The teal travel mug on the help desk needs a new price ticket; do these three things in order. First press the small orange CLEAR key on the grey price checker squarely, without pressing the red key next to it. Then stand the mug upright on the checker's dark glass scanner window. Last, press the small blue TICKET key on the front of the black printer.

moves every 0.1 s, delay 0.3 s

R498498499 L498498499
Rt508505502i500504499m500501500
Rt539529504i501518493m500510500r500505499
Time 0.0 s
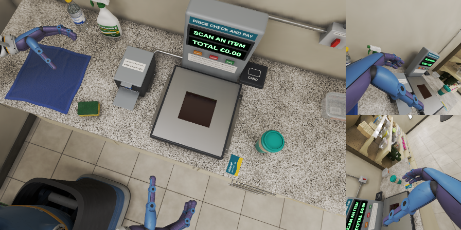C573 R496675247541525587577542452116t515473639i523611642m506611642r489611637e520710130 L401690366589529464463498407116t515527639i523389642m506389642r489389637e254757355

Rt567567490i502529487m499533495r498520496
Rt561599465i503539475m499541490r495534489
Rt515609446i502524483m498541482r493539480
Rt481578456i501512490m499526483r495524484
Ri501508492m499512489r498512490
Rt488510496i501505496m500501498r499506495
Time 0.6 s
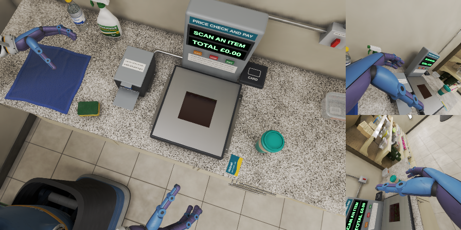C573 R496675247541525587577542452076t592559618i526649622m505650635r486641630e520710130 L401690366589529464463498407116t515527639i523389642m506389642r489389637e254757355

Rt492497508i502493507m500460523r500488510
Rt488488516i503477519m500391514r504429527
Rt479481518i503473521m501370459r508377493
Rt474482513i501472517m502415423r508391439
Rt482485508m501475438r504447423
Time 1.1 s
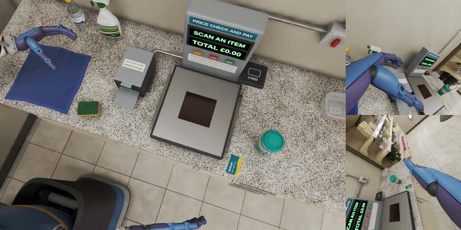C573 R496675247541525587577542452019t565613591i528653620m504641640r482650624e520710130 L401690366589529464463498407116t515527639i523389642m506389642r489389637e254757355

Rt491494501i499489505
Rt497496502m500501493
Rt497498501r500501496
R499499508500499499500t498499500r500501498e494490495
R499499522501498498500e481471486
